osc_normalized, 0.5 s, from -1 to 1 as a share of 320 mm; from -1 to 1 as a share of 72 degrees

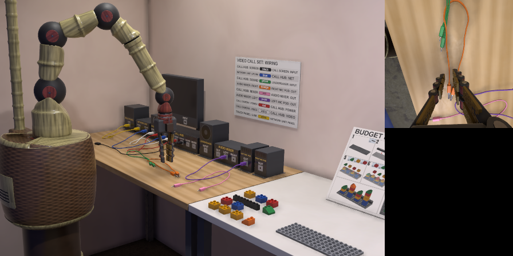R 455 -236 865, 0 -2 -100, 98 -19 1, 22. Base. Camera -850 -1828 1451, 66 72 -21, 74 -68 0

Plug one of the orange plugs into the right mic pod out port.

[0.001, -0.003, -0.101, 0.000, 0.000, 0.000, 0.76, 0.000, 0.000, 0.000]
